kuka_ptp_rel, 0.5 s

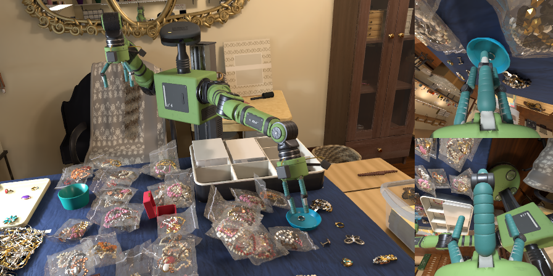R joints 135 -12 -103 31 -47 116 -132, 457 43 343, 0 0 -100, 0 -100 0, 102. L joints 99 37 103 38 81 58 68, 454 767 43, 26 39 -88, -51 -73 -47, 33. Torso joints 516. Camera 1262 1072 623, -73 -57 -38, -60 80 -6

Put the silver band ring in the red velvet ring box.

R: PTP_REL {A1 -0.02, A2 -0.23, A3 -0.02, A4 -0.34, A5 -0.03, A6 0.11, A7 -0.09}
L: PTP_REL {A1 -1.69, A2 2.81, A3 0.06, A4 -5.85, A5 -0.40, A6 0.78, A7 3.37}
